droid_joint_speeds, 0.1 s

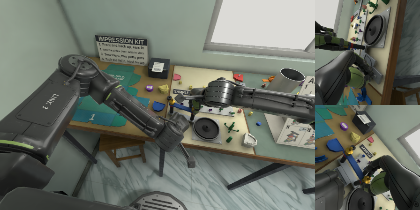R joints 84 36 -95 114 46 -73 73, 483 -78 96, 1 -4 -100, 98 22 0, 20, tips 16 29 125, 24 64 126, 6 63 126, -10 40 65, -21 39 59. L joints 86 13 -117 119 28 -81 75, 405 -4 28, 28 32 -90, -77 64 -2, 0, tips 11 -40 122, 22 -44 121, 7 -52 124, -10 -41 61, -22 -40 55. Torso joints 447. Base. Camera 97 11 561, 63 11 -77, 17 -98 0

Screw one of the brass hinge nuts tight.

[0.00, 0.00, 0.00, 0.00, 0.00, 0.00, 0.00, 0.98, 0.011, 0.082, -0.047, -0.011, -0.046, -0.015, 0.001, -0.040, -0.018, 0.000, 0.000, 0.000, 0.000, 0.000, 0.000, 0.00, 0.00, 0.00, 0.00, 0.00, 0.00, 0.00, 1.00, 0.000, 0.000, 0.000, 0.000, 0.000, 0.000, 0.000, 0.000, 0.000, 0.000, 0.000, 0.000, 0.000, 0.000, 0.000, 0.000, 0.000, 0.000, 0.00]
